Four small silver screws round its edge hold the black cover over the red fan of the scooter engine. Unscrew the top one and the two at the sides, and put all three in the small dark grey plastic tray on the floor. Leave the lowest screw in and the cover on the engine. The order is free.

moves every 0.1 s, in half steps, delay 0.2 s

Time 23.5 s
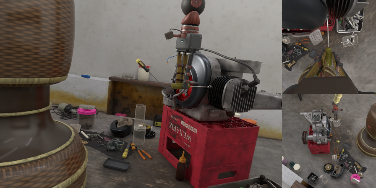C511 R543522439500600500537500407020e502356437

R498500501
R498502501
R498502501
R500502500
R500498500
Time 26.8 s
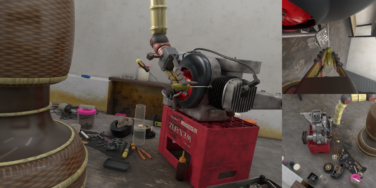C511 R542524440531558425522419446020e496381480

R470458487524500509500
R471446488532500513500
R475436495535502516500
R475436506535502516500
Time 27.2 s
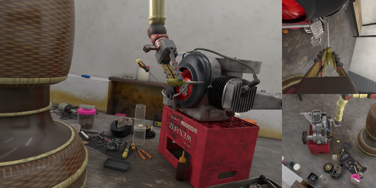C511 R536516438528571435526429434020e495364473

R477436526537500515500
R478436541537500515500
R480434549537500517500
R479436551537500517500
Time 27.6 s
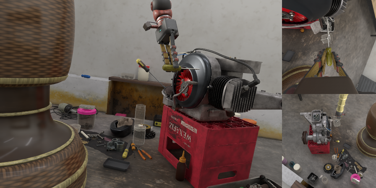C511 R531503443519588456533452418020e489342463

R481440552535500516500
R483446550532500515500
R490458554532500513500
R497472560532500513500
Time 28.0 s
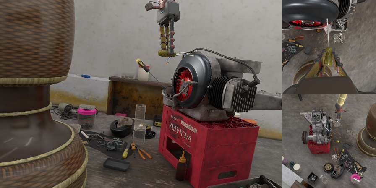C511 R527491454508598479537478410020e482327456

R502484552527500510500
R504492539520500508500
R503494522512500504500
hold
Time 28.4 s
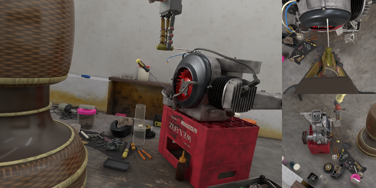C511 R527487464501600497538497407020e481324454

hold
hold
R498498501
hold
hold
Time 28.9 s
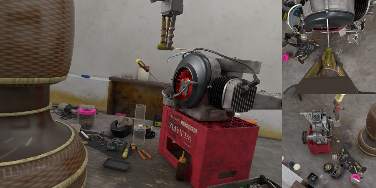C511 R528487466500600500538500407020e481324453

hold
hold
hold
R496496501
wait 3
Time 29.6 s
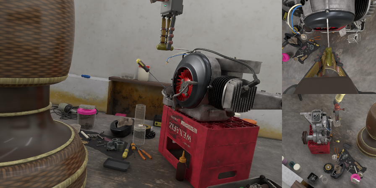C511 R527487466500600500538500407020e481324454

R500496500
R504496501
R508494504
R509494503
R509494503
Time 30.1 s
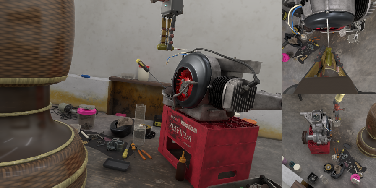C511 R528487466500600500538500407020e481325454

R509494503
R508496504
R505500503
R505502503
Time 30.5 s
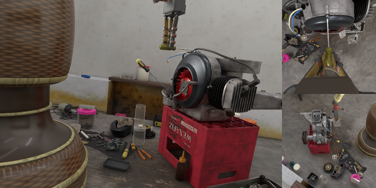C511 R531487467500600500538500407020e482325454

R505502503
R505502503
R505502503
R496494499
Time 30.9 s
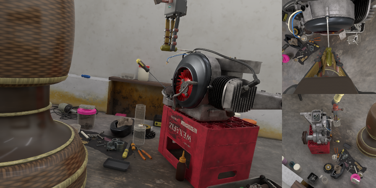C511 R532488467500600500538500407020e483327454

hold
hold
hold
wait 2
R500496500
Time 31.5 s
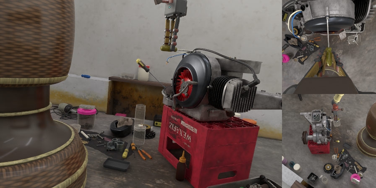C511 R532488467500600499538500407020e482327454

R500498500
R500500500
R500502500
R498502501
R498502501500500500500
R500496500
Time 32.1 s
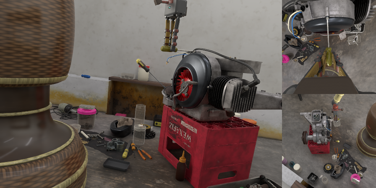C511 R532489467501600500538500407020e483327454

R503492501496500501500
R501492502484500497500
R501494504473500490500
R501496504480500490500
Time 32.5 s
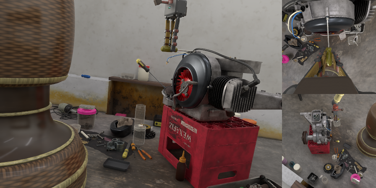C511 R532488467501600498538498407020e482327456

hold
hold
hold
R501494504484500495500
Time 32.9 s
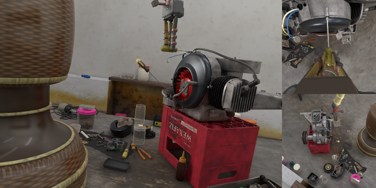C511 R532489468505599487537486408020e481327460

R499496504471500488500
R499496504465500484500
R501496504466498486500
R501496504464498487500
